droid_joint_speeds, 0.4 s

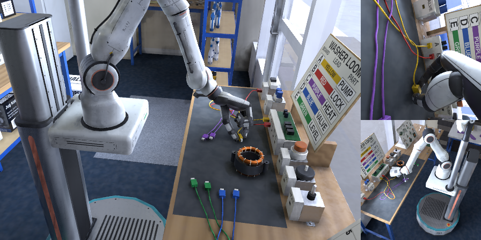R joints -30 26 132 66 -42 -59, 574 138 872, 28 -49 -82, 89 45 4, 5, tips 21 47 177, 22 85 178, 9 62 105, -14 57 94, -30 55 85. Torso joints 573. Base. Camera 434 -894 1555, -9 85 -52, 99 12 3

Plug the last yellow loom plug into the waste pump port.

[-0.02, -0.10, -0.12, 0.52, 0.17, -0.64, 0.99, -0.004, 0.009, -0.002, 0.000, -0.006, 0.000, 0.000, 0.000, 0.000, 0.000, 0.000, 0.000, 0.000, 0.000, 0.000, 0.000, 0.000, 0.000, 0.000]
